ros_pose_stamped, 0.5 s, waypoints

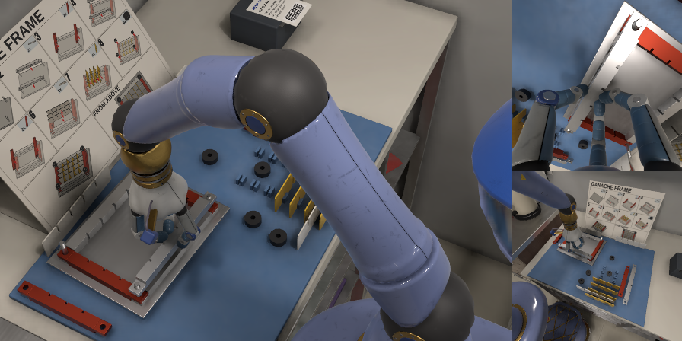R 484 -48 869, -9 1 -100, 99 -7 -9, 13, tips 0 -22 146, 7 8 142, -6 9 142. Base. Camera 6 505 1912, 31 -55 -78, -88 -48 -2
pose: {position: {x: 0.4841, y: -0.0479, z: 0.8692}, orientation: {x: -0.729, y: -0.683, z: 0.030, w: 0.032}}
gripper: {position: 0.0132}
thumb: {thumb_x: 0.0000, thumb_y: -0.0223, thumb_z: 0.1463}
index: {index_x: 0.0067, index_y: 0.0085, index_z: 0.1416}
middle: {middle_x: -0.0063, middle_y: 0.0086, middle_z: 0.1415}
base: {forward: 0.0000, left: 0.0000, turn_left: 0.000}

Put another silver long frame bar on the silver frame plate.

pose: {position: {x: 0.4815, y: -0.0471, z: 0.8656}, orientation: {x: -0.729, y: -0.683, z: 0.029, w: 0.029}}
gripper: {position: 0.0000}
thumb: {thumb_x: 0.0000, thumb_y: -0.0063, thumb_z: 0.1389}
index: {index_x: 0.0009, index_y: 0.0003, index_z: 0.1371}
middle: {middle_x: -0.0004, middle_y: 0.0003, middle_z: 0.1365}
base: {forward: -0.0001, left: -0.0004, turn_left: 0.000}
